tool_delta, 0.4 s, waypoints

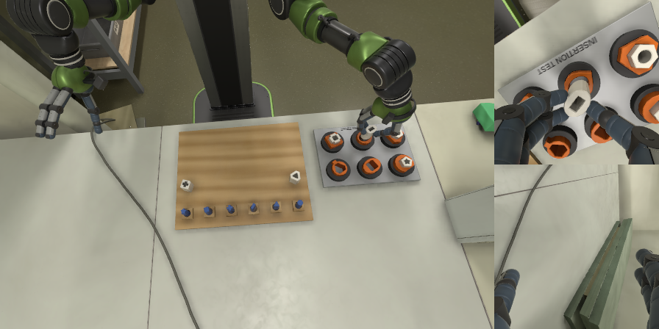R -435 487 282, -15 53 -84, -10 -85 -52, 126, tips 0 -75 146, 12 74 147, -12 74 147. L 323 646 343, -4 100 2, 86 4 -51, 18, tips 0 19 145, 12 -18 146, -12 -15 147. Base. Camera 742, -5 93 35, 100 6 0

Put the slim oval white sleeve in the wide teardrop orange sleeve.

R500500500i500500500m500500500 L503502506499500500485t500488496i500510497m500510497 B500500500
